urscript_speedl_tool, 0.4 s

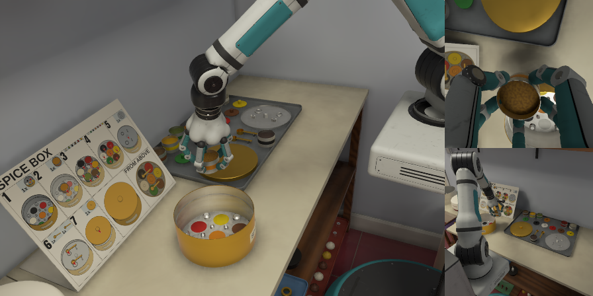R -85 550 831, -12 97 20, 28 23 -93, 54, tips 0 -34 147, 33 -11 147, 21 29 146, -21 28 147, -33 -11 146. Base. Camera 708, -5 53 85, 100 9 0

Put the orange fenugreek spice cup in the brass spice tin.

speedl(in_tool([-0.044, 0.219, -0.021, 0.00, 0.00, 0.00]), a=5)
rq_move(191)
set_thumb([0.000, 0.000, 0.000])
set_index([0.000, 0.000, 0.000])
set_middle([0.000, 0.000, 0.000])
set_ring([0.000, 0.000, 0.000])
set_little([0.000, 0.000, 0.000])
set_base([0.000, 0.000, 0.000])
